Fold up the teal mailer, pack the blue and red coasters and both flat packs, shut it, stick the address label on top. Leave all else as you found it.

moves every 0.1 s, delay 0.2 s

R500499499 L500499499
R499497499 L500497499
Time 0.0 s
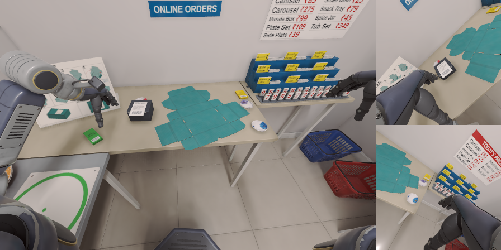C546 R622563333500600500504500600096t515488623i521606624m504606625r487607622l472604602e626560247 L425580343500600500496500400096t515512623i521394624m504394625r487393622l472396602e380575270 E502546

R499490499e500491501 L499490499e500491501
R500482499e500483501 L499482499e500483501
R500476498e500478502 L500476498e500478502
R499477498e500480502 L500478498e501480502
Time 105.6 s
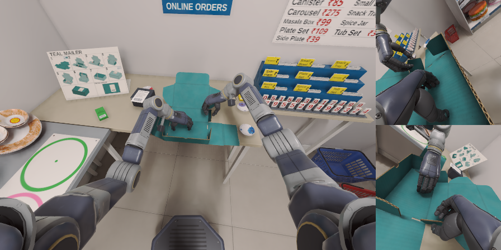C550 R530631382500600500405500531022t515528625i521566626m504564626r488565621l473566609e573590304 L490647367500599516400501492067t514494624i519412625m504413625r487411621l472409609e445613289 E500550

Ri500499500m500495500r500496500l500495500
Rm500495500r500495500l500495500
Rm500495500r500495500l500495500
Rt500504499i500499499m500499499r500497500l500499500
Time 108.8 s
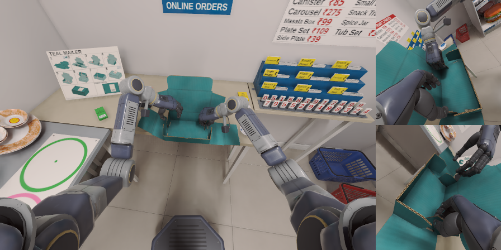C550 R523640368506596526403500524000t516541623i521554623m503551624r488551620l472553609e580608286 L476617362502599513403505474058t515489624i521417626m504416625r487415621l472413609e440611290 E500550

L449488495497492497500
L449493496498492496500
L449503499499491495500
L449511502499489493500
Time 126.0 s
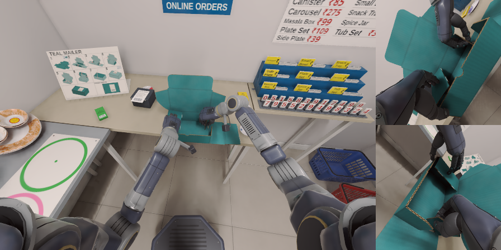C550 R523640368505597523403500523000t513539623i517552622m502550624r488551620l472553609e580607287 L478631354467584543466532412064t515488625i520409626m504409625r488407622l472406608e447630250 E500550

L501501503500502502500t501489497m500511500r500513500l500512501
L501502503500503502500t501495498i501510498m500511500r500516500l500515501
L500502503t500502500i500504499m500507500r500515500l500514500
L500502502499501501500r500510500l500509500
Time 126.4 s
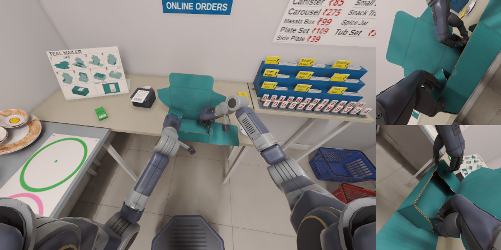C550 R524640369506597524403500524000t513539623i517552622m502549624r488551620l472553609e580607287 L478632355467583544462531413033t515471623i521425625m505422625r488418622l472417609e447630250 E500550

Lt501501500
Lt501501501i500500501
Lt501502501m499500501r500501500
Lm499501501r500502500l500502500
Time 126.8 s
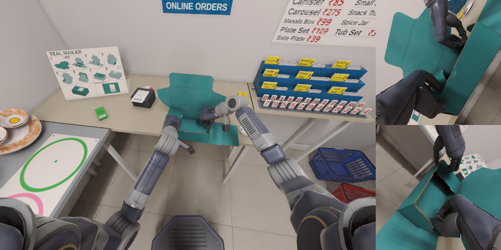C550 R524640369506597524403500524000t513539623i517552622m502550624r488551620l472553609e580607287 L478632356466583545460530413033t515475623i520427624m505427624r488430622l472428609e447630251 E500550

hold
Li501501500m500502500r500502500l500502500
L499502499500500501500l501502500
L499505499501500504500r500501500
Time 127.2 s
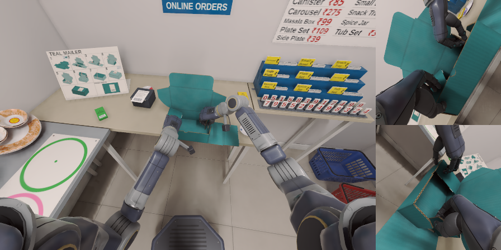C550 R524640368506597524403500524000t513539623i517552622m502550624r488551620l472553609e580607287 L478632356466583545460530413034t515477624i520427625m504428625r488432622l472430609e447630251 E500550

L499508500501500507500i500501500
L498509500501500508500
L498509500501500508500
L498510499501500507500
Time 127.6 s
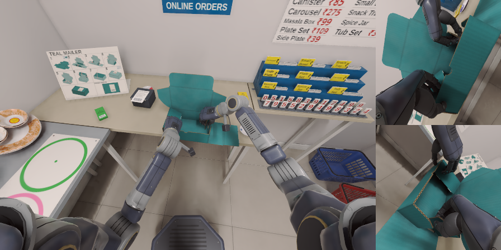C550 R524640369506597524403500524000t513539623i517552622m502550624r488551620l472553609e580607287 L478634356460580546458529414034t515477624i521428625m504429625r488433622l473432609e447630250 E500550

L498509499500500506500
L498506500500500503500
hold
hold
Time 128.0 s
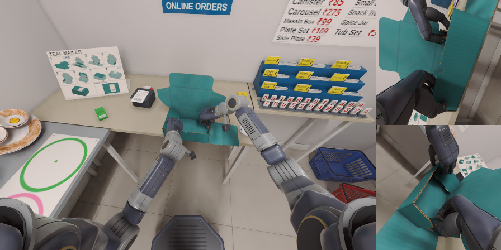C550 R524640369506597524403500524000t513539623i517552622m502550624r488551620l472553609e579607287 L477637356453574547455526414034t515477624i521428625m504429625r488433622l473432609e446630250 E500550

L497502500497500500500
L497501500495501500500t500504500i500496500m500496500r500495501l499495501
L497500499494501500500t499512501i500488501m500489501r500489501l500488501
L496500499494503500500t499518500i500483500m500486501r500478500l500481499
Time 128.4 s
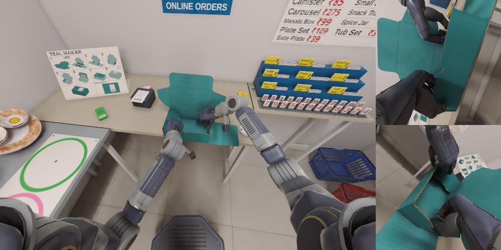C550 R524640369506597524403500524000t513539623i517552622m502550624r488551620l472553609e579607287 L477637356453575546454524414034t516478624i521428625m504429625r488433621l473431609e446630250 E500550

L494499501493508500500t500515500i500486500m500487501r500481499l500482498
L493498501493513500500i500493499m501487499r500488499
L492499500493516499500m501490499
L492499500493517499500m501493499
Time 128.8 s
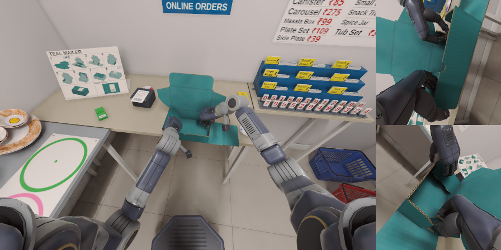C550 R524640368506597523403500524000t513539623i517552622m502549624r488551620l472553609e579607287 L476637356456579543446515417068t515495625i521410626m504413626r488411622l472410609e447630252 E500550

L493499501493517499500
L493499502493516498500m500501500
L493500503493514498500m499504501
L493501503493513498500
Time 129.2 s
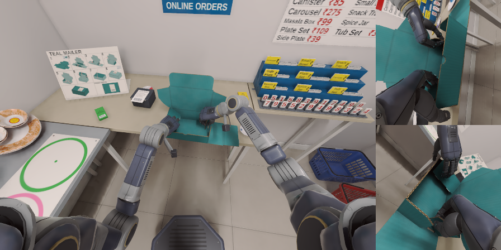C550 R524640368506597523403500524000t513539623i517552622m502549624r488551620l472553609e580607287 L473636356469584544427508432076t515497624i521408625m505405625r488409622l472408608e445629253 E500550

L493501504494513497500m500504501
L493501504494513497500t500496500i500505500m500501500r500504500l500507501
L493501504493513497500t500489500i500513500r500512500l500513501
L493501505493513497500t500489500i500508501r500512500l500507500
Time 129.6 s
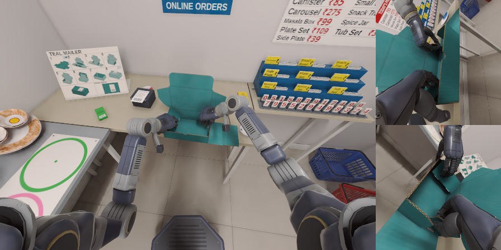C550 R524640368506597524403500524000t513539623i517552622m502550624r488551620l472553609e580607287 L472636358480589542416506446074t515497624i521409625m504407625r488409622l472408608e443628259 E500550

L495501507493513498500t500499500i500501500r500501500l500499500e489489525
L498502509492513499500t500498500i500501500m500502500r500501500l500495500
L500502511492512499500
L501501511493512499500t500495500i500505500m500505500r500501500l500502500
